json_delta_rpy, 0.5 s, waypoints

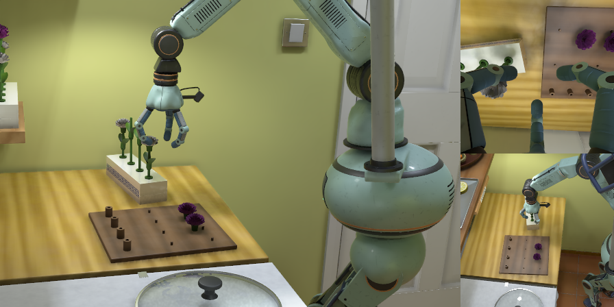R 447 256 176, 0 0 -100, -22 98 0, 57, tips 0 -37 139, 31 18 138, -32 18 138. Base. Camera -255 1771 661, 31 -90 -29, -94 -34 6

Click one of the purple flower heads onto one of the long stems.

{"arm": {"position": {"x": -99.4, "y": 66.1, "z": -108.4}, "rotation": {"roll": 0.1, "pitch": 0.1, "yaw": 3.0}, "grip": 0.41, "thumb": {"thumb_x": 0.0, "thumb_y": 0.1, "thumb_z": 0.0}, "index": {"index_x": 0.2, "index_y": -0.3, "index_z": -0.2}, "middle": {"middle_x": -0.1, "middle_y": 0.0, "middle_z": -0.1}}, "base": {"forward": -0.1, "left": 0.2, "turn_left": 0.0}}
